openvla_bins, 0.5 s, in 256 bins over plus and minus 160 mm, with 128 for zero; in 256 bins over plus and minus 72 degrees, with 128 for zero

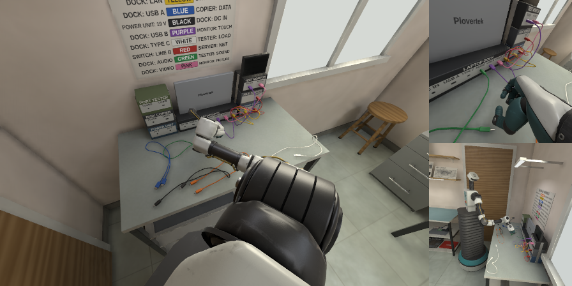R -24 -41 870, -29 43 86, 69 -53 50, 9, tips 17 30 107, 18 64 108, 7 43 74, -10 40 66, -22 40 59. Base. Head -56 48. Camera 1496, 1 -66 -75

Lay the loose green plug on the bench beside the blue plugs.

107 164 136 126 116 106 23 128 128 128 128 128 128 128 128 128 128 128 128 128 128 128 128 128 128 128 128
